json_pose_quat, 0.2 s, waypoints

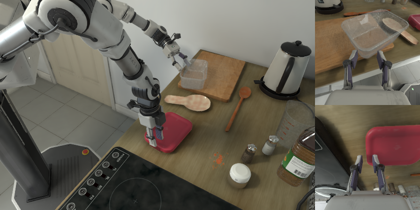R 529 -421 957, 10 -14 -99, 80 60 0, 27. L 796 -3 952, 37 -80 -47, -91 -42 0, 53. Camera 385 -929 1609, 21 70 -68, 96 -28 0
{"right": {"position": [0.529, -0.421, 0.957], "rotation": [0.078, 0.448, 0.890, -0.038], "gripper": 0.027}, "left": {"position": [0.796, -0.003, 0.952], "rotation": [0.279, 0.722, -0.462, 0.432], "gripper": 0.053}}

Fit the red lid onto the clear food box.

{"right": {"position": [0.530, -0.420, 0.947]}, "left": {"rotation": [0.277, 0.722, -0.463, 0.434]}}
